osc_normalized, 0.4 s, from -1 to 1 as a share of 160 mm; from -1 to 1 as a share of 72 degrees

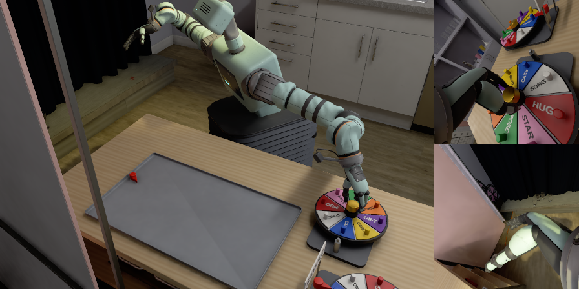R 470 -287 211, 61 68 -42, 58 -74 -34, 81, tips 13 -10 103, 18 89 104, 3 90 105. L 160 778 76, -1 -1 -100, 2 -100 1, 23, tips 13 -14 104, 13 -64 105, 6 -36 62. Base. Camera 824 1358 881, -33 -74 -59, -91 42 -2

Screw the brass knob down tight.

[0.000, 0.000, 0.000, 0.000, 0.000, 0.000, -1.00, 0.000, 0.000, 0.000, 0.000, 0.000, 0.000, 0.000, 0.000, 0.000, 0.004, 0.002, 0.000, 0.010, -0.001, 0.339, 0.61, 0.000, -0.028, 0.000, 0.000, -0.004, 0.001, 0.000, 0.000, 0.000, 0.000, 0.000, 0.000]
